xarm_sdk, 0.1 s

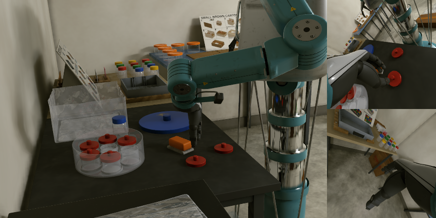R 356 -466 942, 0 0 -100, 100 0 0, 96, tips 15 -12 123, 21 106 124, 4 106 125. L 128 416 874, 0 0 -100, -43 90 0, 28, tips 15 -25 124, 24 -68 126, 7 -68 125. Base. Camera -342 1220 1262, 55 -78 -31, -83 -56 -6
right.set_servo_cartesian([356.3, -466.2, 941.6, -180.0, 0.1, 90.0])
right.set_gripper_position(850)
right.move_thumb(15.0, -12.0, 123.1)
right.move_index(21.2, 105.6, 124.3)
right.move_middle(4.0, 106.3, 125.3)
left.set_servo_cartesian([127.6, 415.5, 873.7, -180.0, -0.1, -154.3])
left.set_gripper_position(244)
left.move_thumb(15.1, -25.3, 123.9)
left.move_index(23.6, -67.5, 125.8)
left.move_middle(6.6, -68.2, 125.4)
base.move(0.0, 0.0, 0.0)

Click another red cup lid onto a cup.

right.set_servo_cartesian([356.5, -466.1, 941.5, -180.0, 0.1, 90.0])
left.set_servo_cartesian([127.1, 415.9, 867.0, -180.1, -0.1, -155.0])
left.set_gripper_position(245)
left.move_thumb(15.0, -25.3, 123.9)
left.move_index(23.6, -68.0, 125.9)
left.move_middle(6.6, -68.3, 125.3)
